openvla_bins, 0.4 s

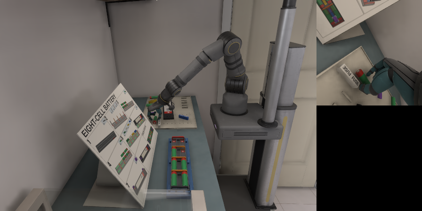R -18 71 1093, 8 78 61, -99 1 11, 16, tips 13 20 105, 13 59 106, 6 37 62. Base. Camera 1389, -6 -91 -41

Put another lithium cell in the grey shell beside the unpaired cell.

128 130 129 128 128 128 46 128 130 128 128 126 128 128 128 128 128 128 128
